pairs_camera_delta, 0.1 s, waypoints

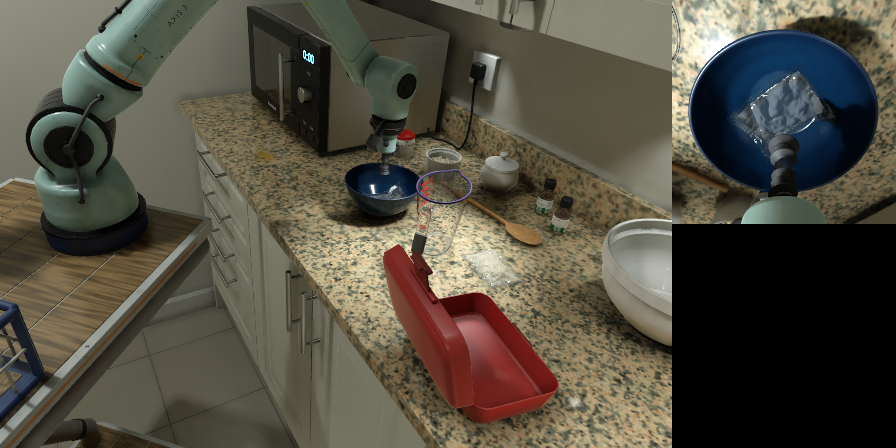R 102 -111 1086, -3 83 55, -99 -11 10, 40. Camera 592, 4 -83 -55

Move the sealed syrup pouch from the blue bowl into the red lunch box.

position x=+4 y=+13 z=+8 rotation rx=-0.6 ry=+10.6 rz=+7.1
